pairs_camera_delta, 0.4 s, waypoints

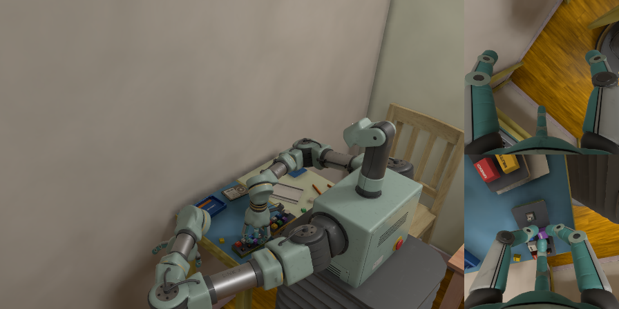R 84 298 1652, -3 81 58, -10 57 -81, 16, tips 0 -15 148, 14 8 147, -15 10 148. L -181 354 1445, -31 71 63, 88 -4 48, 142, tips 0 82 147, 71 -41 147, -71 -41 147. Base. Camera 1211, 2 -83 -56

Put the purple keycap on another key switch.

R: position x=+0 y=-8 z=-13 grip=+18 thumb thumb_x=+0 thumb_y=-11 thumb_z=+0 index index_x=+8 index_y=+5 index_z=+0 middle middle_x=-8 middle_y=+3 middle_z=+0 | L: position x=+0 y=+0 z=+0 | base forward=+0 left=+0 turn_left=+0.0
